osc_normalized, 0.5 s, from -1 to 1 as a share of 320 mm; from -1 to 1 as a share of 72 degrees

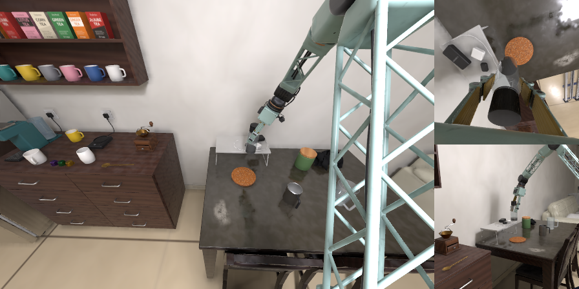R 855 4 325, 18 31 -94, -87 50 0, 71. Base. Camera 67 212 859, 80 2 -61, 3 -100 0

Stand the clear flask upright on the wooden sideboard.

[0.000, 0.000, 0.000, 0.000, 0.000, 0.000, 0.30, 0.000, 0.375, 0.001]
